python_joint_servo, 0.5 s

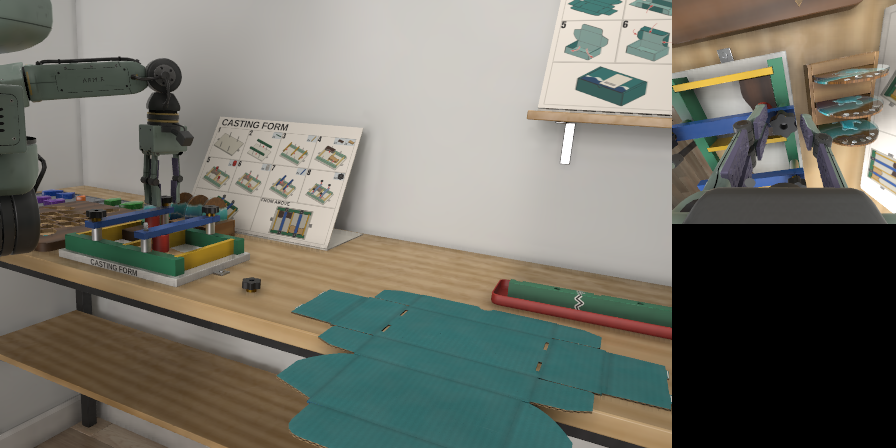R joints -71 113 75 105 -116 -97 -118, 661 103 958, 0 0 -100, 98 -19 0, 42. Torso joints 577. Base. Camera -207 -740 1173, 87 44 -22, 46 -89 6
arm.servo_j([-1.244, 1.966, 1.312, 1.837, -2.025, -1.697, -2.059])
arm.gripper.move(0.042)
torso.move(0.577)
base.move(0.000, 0.000, 0.000)

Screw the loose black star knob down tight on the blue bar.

arm.servo_j([-1.251, 1.990, 1.327, 1.838, -2.043, -1.675, -2.371])
